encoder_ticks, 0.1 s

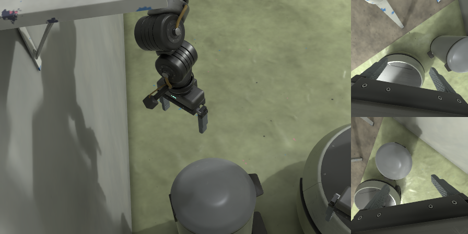R joints 26 59 -48 84 -68 -26 99, 390 -497 636, 0 0 -100, 0 -100 0, 110. L joints 11 -8 -37 75 -27 -89 64, 386 -22 587, 0 0 -100, 0 -100 0, 110. Torso joints 705. Camera 875 -9 1586, -40 -43 -81, -63 77 -9
2341,2716,1499,3004,1269,1755,3169,110,2178,1955,1632,2905,1742,1032,2778,110,705

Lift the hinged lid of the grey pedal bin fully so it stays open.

2342,2719,1501,3010,1264,1755,3174,110,2176,1953,1634,2913,1747,1025,2771,110,680
